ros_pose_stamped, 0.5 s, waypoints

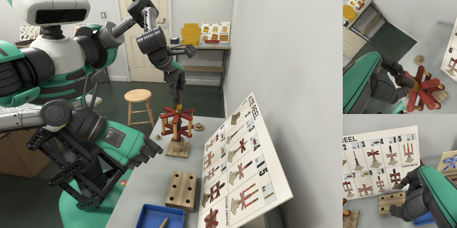R 526 -193 228, 16 63 -76, 97 -26 -1, 24, tips 15 20 124, 15 74 126, 6 43 74, -10 40 66, -22 39 60. L 509 50 269, 2 1 -100, -7 -100 -1, 19, tips 15 -30 124, 23 -66 125, 6 -62 125, -10 -43 56, -22 -42 51. Base. Camera 722 -513 549, -33 79 -52, 93 37 -3
right_pose: {position: {x: 0.5260, y: -0.1925, z: 0.2282}, orientation: {x: -0.745, y: -0.568, z: -0.274, w: 0.216}}
right_gripper: {position: 0.0243}
right_thumb: {thumb_x: 0.0149, thumb_y: 0.0195, thumb_z: 0.1244}
right_index: {index_x: 0.0150, index_y: 0.0743, index_z: 0.1257}
right_middle: {middle_x: 0.0064, middle_y: 0.0433, middle_z: 0.0740}
right_ring: {ring_x: -0.0100, ring_y: 0.0399, ring_z: 0.0660}
right_little: {little_x: -0.0217, little_y: 0.0392, little_z: 0.0598}
left_pose: {position: {x: 0.5087, y: 0.0504, z: 0.2692}, orientation: {x: -0.999, y: 0.037, z: -0.010, w: 0.005}}
left_gripper: {position: 0.0192}
left_thumb: {thumb_x: 0.0153, thumb_y: -0.0297, thumb_z: 0.1241}
left_index: {index_x: 0.0232, index_y: -0.0655, index_z: 0.1253}
left_middle: {middle_x: 0.0065, middle_y: -0.0623, middle_z: 0.1252}
left_ring: {ring_x: -0.0098, ring_y: -0.0427, ring_z: 0.0558}
left_little: {little_x: -0.0217, little_y: -0.0417, little_z: 0.0508}
base: {forward: 0.0000, left: 0.0000, turn_left: 0.000}

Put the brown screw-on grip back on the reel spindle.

right_pose: {position: {x: 0.5259, y: -0.1924, z: 0.2283}, orientation: {x: -0.745, y: -0.568, z: -0.274, w: 0.216}}
right_gripper: {position: 0.0244}
right_thumb: {thumb_x: 0.0151, thumb_y: 0.0200, thumb_z: 0.1244}
right_index: {index_x: 0.0149, index_y: 0.0743, index_z: 0.1257}
right_middle: {middle_x: 0.0063, middle_y: 0.0433, middle_z: 0.0741}
right_ring: {ring_x: -0.0099, ring_y: 0.0398, ring_z: 0.0655}
right_little: {little_x: -0.0215, little_y: 0.0393, little_z: 0.0599}
left_pose: {position: {x: 0.5066, y: 0.0514, z: 0.2595}, orientation: {x: -0.999, y: 0.037, z: -0.013, w: 0.001}}
left_gripper: {position: 0.0043}
left_thumb: {thumb_x: 0.0171, thumb_y: -0.0430, thumb_z: 0.1208}
left_index: {index_x: 0.0224, index_y: -0.0567, index_z: 0.1233}
left_middle: {middle_x: 0.0066, middle_y: -0.0580, middle_z: 0.1237}
left_ring: {ring_x: -0.0100, ring_y: -0.0427, ring_z: 0.0557}
left_little: {little_x: -0.0214, little_y: -0.0417, little_z: 0.0509}
base: {forward: 0.0000, left: 0.0002, turn_left: 0.000}
